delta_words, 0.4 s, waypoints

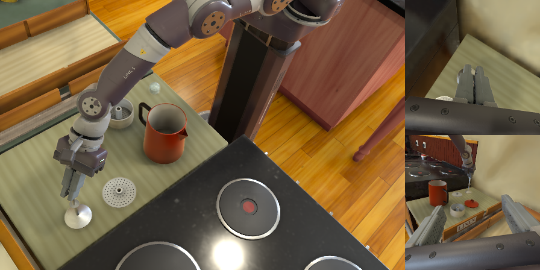R -163 648 1034, -3 7 -100, -94 -33 0, 94. L -177 784 362, -24 82 -52, -91 0 42, 7. Base. Camera 930, 12 81 57, 99 -15 0

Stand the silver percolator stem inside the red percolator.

R tipaway 0 L right 3 up 20 away 3 tipaway 0 close 7
